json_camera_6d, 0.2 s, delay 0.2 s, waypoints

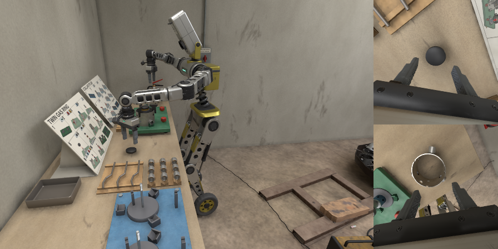R -283 -357 1739, -1 92 40, 26 -38 89, 67. L -285 74 1073, -1 92 40, -81 -24 54, 70. Base. Camera 571, 1 -92 -40
{"right": {"position": [-0.283, -0.357, 1.739], "rotation": [-0.965, -0.111, 0.236, 0.261, -0.384, 0.886], "gripper": 0.067}, "left": {"position": [-0.285, 0.074, 1.073], "rotation": [-0.593, 0.314, -0.741, -0.805, -0.244, 0.541], "gripper": 0.070}, "base": [0.000, 0.000, 0.000]}

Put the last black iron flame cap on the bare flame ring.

{"right": {"position": [-0.283, -0.357, 1.740], "rotation": [-0.962, -0.113, 0.247, 0.272, -0.381, 0.884], "gripper": 0.067}, "left": {"position": [-0.285, 0.092, 1.081], "rotation": [-0.593, 0.313, -0.742, -0.805, -0.245, 0.540], "gripper": 0.070}, "base": [0.000, 0.000, -0.001]}
